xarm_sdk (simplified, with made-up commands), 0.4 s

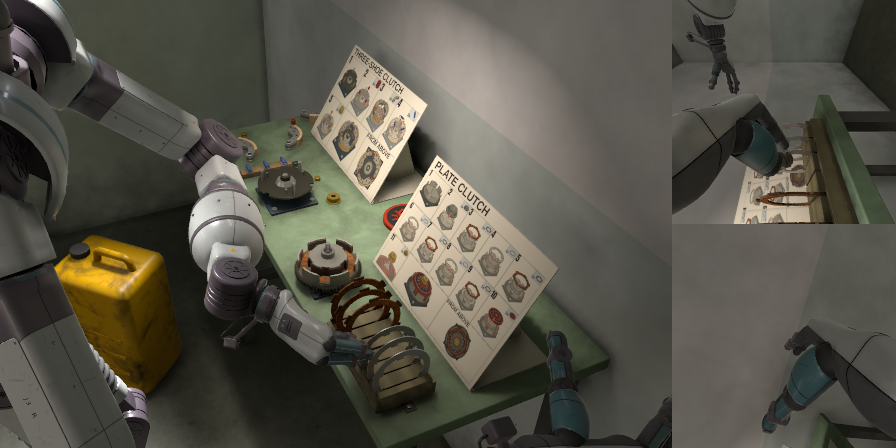R 700 -599 1231, 66 74 11, 74 -62 -24, 119, tips 21 -14 152, 30 130 154, 6 130 155. L 523 -227 931, 87 4 -50, -19 95 -26, 0, tips 22 -44 153, 25 -72 155, 9 -54 93. Camera 264 -1004 1827, 21 77 -61, 96 -26 0
right.set_servo_cartesian([700.5, -599.3, 1231.5, -65.9, -74.7, -64.8])
right.set_gripper_position(850)
right.move_thumb(21.3, -13.6, 151.9)
right.move_index(29.9, 129.6, 153.6)
right.move_middle(5.8, 130.3, 154.5)
left.set_servo_cartesian([523.4, -226.9, 930.9, -152.4, 56.0, -145.1])
left.set_gripper_position(0)
left.move_thumb(21.7, -43.9, 152.9)
left.move_index(24.6, -72.2, 154.6)
left.move_middle(8.5, -54.3, 92.6)

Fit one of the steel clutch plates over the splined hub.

right.set_servo_cartesian([699.7, -599.6, 1231.7, -65.8, -74.7, -64.9])
right.move_thumb(21.2, -13.5, 151.9)
left.set_servo_cartesian([530.3, -225.1, 928.1, -152.3, 56.1, -145.2])
left.move_thumb(21.5, -43.7, 152.9)
left.move_index(23.6, -73.1, 155.0)
left.move_middle(8.5, -54.2, 92.2)
